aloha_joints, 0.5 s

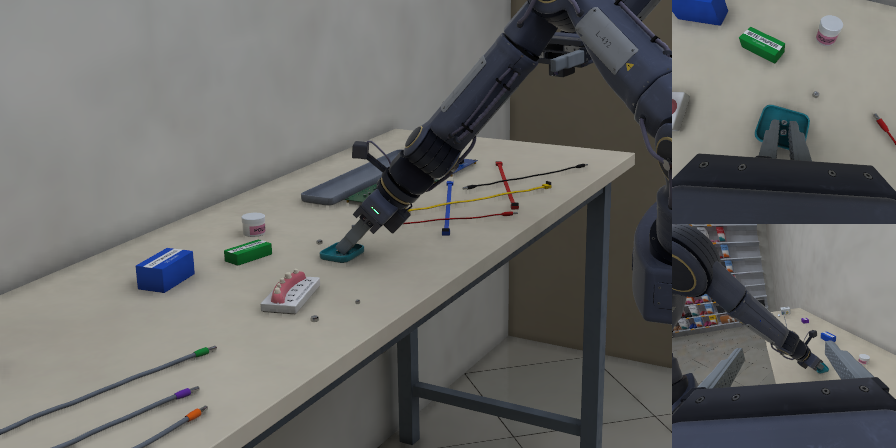R joints 30 12 7 125 73 73 38, 401 -139 295, 37 93 -7, 93 -37 0, 110. L joints -43 72 -47 92 143 6 71, 640 92 21, 66 6 -75, 8 -100 0, 13. Torso joints 522. Camera -107 1685 620, 41 -86 -30, -91 -42 -4
[-0.754, 1.259, -0.817, 1.607, 2.490, 0.111, 1.248, 0.12, 0.522, 0.202, 0.114, 2.185, 1.276, 1.273, 0.665, 1.00, 0.522]

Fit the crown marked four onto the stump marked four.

[-0.540, 1.034, -0.484, 1.539, 2.282, -0.126, 1.076, 0.15, 0.521, 0.202, 0.114, 2.184, 1.276, 1.272, 0.666, 1.00, 0.522]
